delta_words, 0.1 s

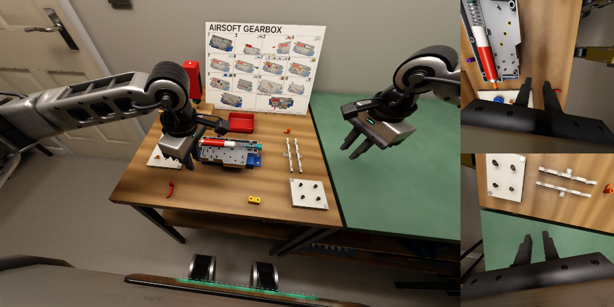R 318 336 274, 0 100 0, -32 0 95, 22. L -98 352 250, 0 100 1, -36 1 -93, 24. Base. Head 6 52. Camera 438, 0 79 62, 100 0 0

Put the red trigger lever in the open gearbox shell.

R right 0 tipaway 0 L left 51 down 15 near 21 cw 4
